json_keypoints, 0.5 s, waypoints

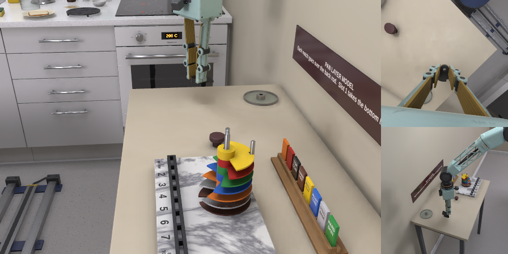R 836 296 980, 0 1 -100, -58 81 0, 28. Base. Camera 779 -788 1377, 3 88 -47, 100 -4 0
{"arm": {"points": [836.0, 294.8, 1100.3, 850.5, 275.9, 980.2, 822.2, 315.2, 980.4]}, "base": [0.0, 0.0, 0.000]}

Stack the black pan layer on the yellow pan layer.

{"arm": {"points": [847.6, 110.0, 1155.0, 852.7, 91.2, 1035.1, 843.1, 127.7, 1034.9]}, "base": [0.1, -0.1, 0.000]}
